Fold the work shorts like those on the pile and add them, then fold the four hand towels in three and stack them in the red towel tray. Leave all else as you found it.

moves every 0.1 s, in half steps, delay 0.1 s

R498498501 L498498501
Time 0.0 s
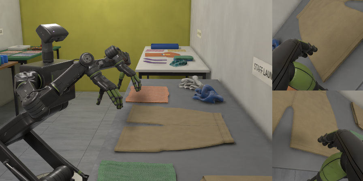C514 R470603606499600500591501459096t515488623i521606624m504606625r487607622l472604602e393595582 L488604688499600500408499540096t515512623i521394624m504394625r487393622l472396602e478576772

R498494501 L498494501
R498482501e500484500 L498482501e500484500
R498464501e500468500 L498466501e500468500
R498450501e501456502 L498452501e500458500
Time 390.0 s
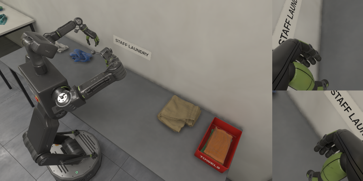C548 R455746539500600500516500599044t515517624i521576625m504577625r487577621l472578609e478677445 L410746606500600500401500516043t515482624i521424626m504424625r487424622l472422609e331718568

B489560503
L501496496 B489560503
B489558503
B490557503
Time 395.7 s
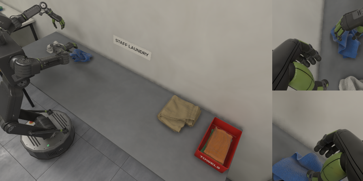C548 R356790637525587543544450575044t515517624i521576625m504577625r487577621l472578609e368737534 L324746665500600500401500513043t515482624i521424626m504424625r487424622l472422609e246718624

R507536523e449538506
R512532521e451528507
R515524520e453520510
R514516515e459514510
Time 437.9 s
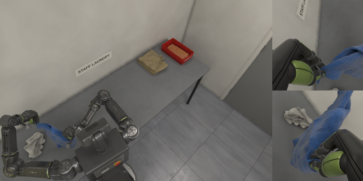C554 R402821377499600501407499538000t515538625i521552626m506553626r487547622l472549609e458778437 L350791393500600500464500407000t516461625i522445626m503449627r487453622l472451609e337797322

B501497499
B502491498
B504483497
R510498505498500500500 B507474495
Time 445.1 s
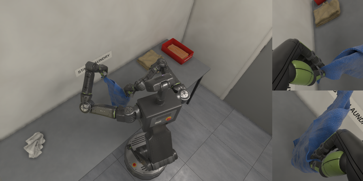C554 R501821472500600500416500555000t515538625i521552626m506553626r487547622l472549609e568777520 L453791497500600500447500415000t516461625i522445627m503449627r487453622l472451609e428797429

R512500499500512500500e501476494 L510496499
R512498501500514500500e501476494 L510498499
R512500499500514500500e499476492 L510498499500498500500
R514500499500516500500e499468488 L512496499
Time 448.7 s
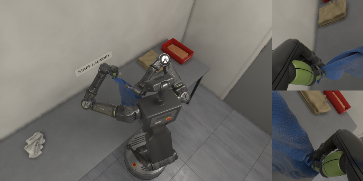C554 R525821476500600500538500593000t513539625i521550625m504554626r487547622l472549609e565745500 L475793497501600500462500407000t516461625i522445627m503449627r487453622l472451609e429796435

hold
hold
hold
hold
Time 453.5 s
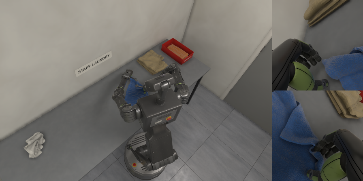C554 R547893537500600500517500599045t515516624i521577625m504576625r487575622l472576610e602802531 L505891579490597524462518409043t515483624i521424625m504426626r487428622l472423609e481834474

Rt500503500 Lr500496500
Ri500503501m501500500r500497500l500498500
Rt500513499i501493501m500498499r500497500
Rt499501500i501494502m500499500r500501500l500501500
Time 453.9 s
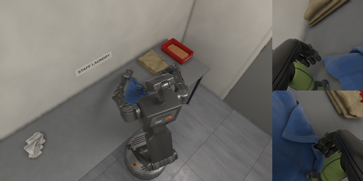C554 R547893537500600500517500599046t516519624i520583624m504576625r487575622l473577609e603802531 L505891579490597524462518409044t515483625i521424626m504423625r487423622l472421609e481834474

Rm500500501r500502500
Ri500497501m500501501
Ri500497500
Ri500497500
Ri500497500
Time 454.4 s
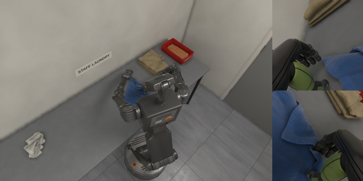C554 R547893537500600500517500599044t515517624i521576625m504576626r488576622l473579609e603802531 L505891579490597524462518409044t515483625i521424626m504423625r487423622l472421609e481834474

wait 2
R500494498 L500494498
R500490498 L500488498
R500484498i500501500 L500480498
R500474500 L498474498
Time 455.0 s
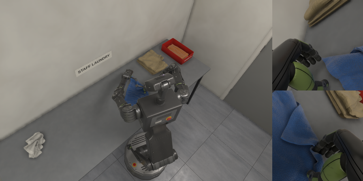C554 R547892536500600500517500599043t515517624i521574626m504576626r488576622l473579609e603801531 L506890580490597524462518409044t515483625i521424626m504423625r487423622l472421609e480834474

R502458500500492500500 L500460496
R504450496500482500500i500501500 L501448492
R504456496500480500500e524460502 L501454490
R502468496500480500500 L503470490
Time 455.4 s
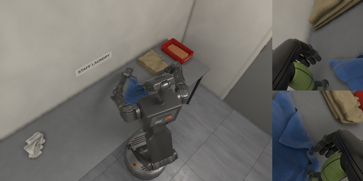C554 R547885537500600500510500599044t515517624i521576626m504576626r488576622l473579609e607796532 L505882579490596524462519409044t515483625i521424626m504423625r487423622l472421609e477833474

R502478496500478500500 L501482492498498500500
R502484496500478500500 L501486492498498498500
R502484496500478500500 L501486492498498498500
R503484494502478500500 L499486490
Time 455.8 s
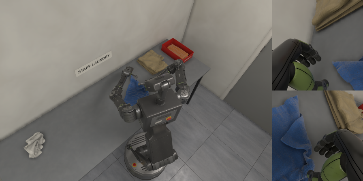C554 R548879536500600499492501600044t515517624i521576626m504576626r488576622l473579609e612790531 L506877578490597523463518409044t515483625i521424626m504423625r487423622l472421609e475832473

R503484494502476500500 L497486490498498500500
R503486494500476500500e535506495 L497488490496498498500
R503488494500476500500 L497488490
R503488494500474502500 L499490488498498498500
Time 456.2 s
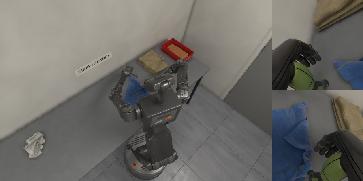C554 R548876535500600500475500597044t515517624i521576626m504576626r488576622l473579609e619790531 L505875576491597521465516408044t515483625i521424626m504423625r487423622l472421609e473831473

R503488494500472502500 L497490488
R503488494500472500500e529494493 L495490487496498500500
R503488494500472500500e535502491 L495492485496498498500
R501490494502472500500e535506491 L495492485498498498500
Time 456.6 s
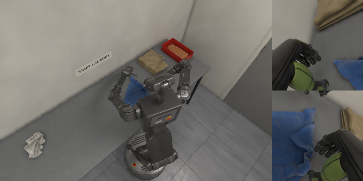C554 R549874535500600500455500589044t515517624i521576626m504576626r488576622l473579609e627788529 L505873574491598519466515407044t515483625i521424626m504423625r487423622l472421609e472831472

R503492492502470500500e529498491 L494494483496496500500m500501500e488496497
R503490492500468500500e527494491 L496490484
R501490494500468500500e535504489 L494490483498498498500
R503494492500468500500e531506489 L494498481496498498500
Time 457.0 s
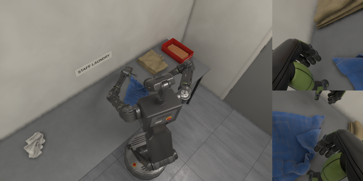C554 R549872534500600500435500576044t515517624i521576626m504576626r488576622l473579609e634788527 L504872571492598517468513406044t515483625i521424626m504424625r487423622l472421609e469831470

R503494492500466500500e527496491 L496494482496498498500
R503492492500468502500e523496490 L496490482498498498500
R503496494500480502500e513502493 L497496486498498498500
L499498494
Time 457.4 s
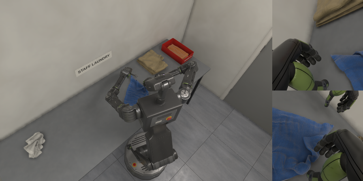C554 R550872533499600499419500559044t515517624i521576626m504576626r488576622l473579609e639788525 L503871568493599515470512405043t515483625i521424626m504424625r487423622l472421609e467832469

hold
hold
hold
hold
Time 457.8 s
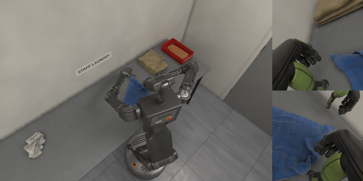C554 R550872533499600499419499558044t515517624i521576626m504576626r488576622l473579609e639788525 L503871568494599514470512405043t515483625i521424626m504424625r487423622l472421609e467832469

R498498496
R496500496500500498500 L498498496
hold
hold
hold
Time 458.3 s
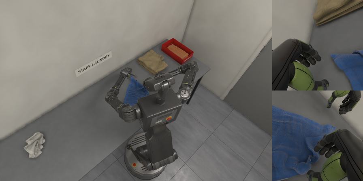C554 R550872533500600499419500558044t515517624i521576626m504576626r488576622l473579609e638788525 L503871567494599514470512405043t515483625i521424626m504424625r487423622l472421609e467832469

R501494494502484500500 L497496488498498500500
R503494490502468500500e509488495 L496494478
R503492488500464500500e513494493 L497492472498498498500
R501492488500464500500e511498495 L497494470496496498500
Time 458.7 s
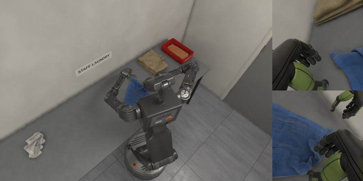C554 R551871531500600500409500542044t515517624i521576626m504576626r488576622l473579609e640787524 L502871564494599513472511405043t515483625i521424626m504424625r487423622l472421609e464833466

R501492488500462502500e504494496 L497494468496496498500
R501496486500462500500e502496498 L495494467496498498500
R501496486502462500500e498498500 L495496465496498498500
R499492486502462500500e500504500 L495494465496498498500
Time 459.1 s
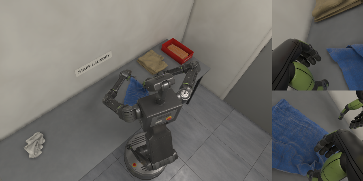C554 R551870529500600500401500515044t515517624i521576626m504576626r488576622l473579609e641786523 L502870557495599510474508404043t515483625i521424626m504424625r487423622l472421609e461834462

R499494486502464500500e506518499 L497494466496498498500
R502496484500462500500e502520500 L497496466496498498500
R502496484500462500500e498518502 L497496466496496498500
R499496486500464500500e496514504 L497496468
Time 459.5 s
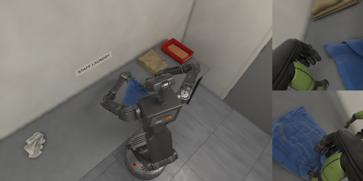C554 R551869526499600500401499487044t515517624i521576626m504576626r488576622l473579609e642789523 L501869550497600507476506403043t515483625i521424626m504424625r487423622l472421609e457835458

R500498484500464500500 L497498470496498498500
R497496486502464500500 L497496472
R499500486502464500500 L497500472498498500500
R499498488500466500500 L496500474498498500500
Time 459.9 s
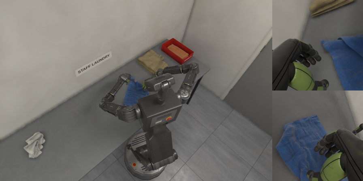C554 R551869524500600500407500464044t515517624i521576626m504576626r488576622l473579609e641792524 L501869544498600506478505403043t515483625i521424626m504424625r487423622l472421609e455836456

R499498488500466500500 L498498476498498498500
R499500488500468500500 L498498476498498498500
R499500488500470500500e481508508 L498502476
R499500488500470500500e481504508 L498502478498500500500
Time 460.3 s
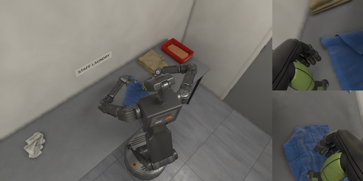C554 R551870521499600499420499440044t515517624i521576626m504576626r488576622l473579609e637795526 L500870539499600504479504402043t515483625i521424626m504424625r487423622l472421609e453837451

R499500488502470500500e479506508 L498502480
R499500488502472500500e479502508 L498500480498498500500
R499500490500474500500 L500502480
R499500490500474500500 L500502480
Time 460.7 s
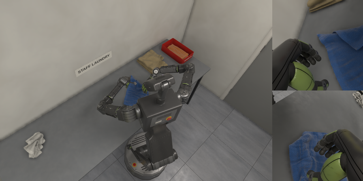C554 R551870519499600500435499424044t515517624i521576626m504576626r488576622l473579609e633796527 L500870535499600503480503402043t515483625i521424626m504424625r487423622l472421609e451838449

R499500490500474500500 L498502482498500498500
R499502490500476500500 L498502484
R499502490502478500500 L500502484500498500500
R499500490502478500500 L502502484500498500500
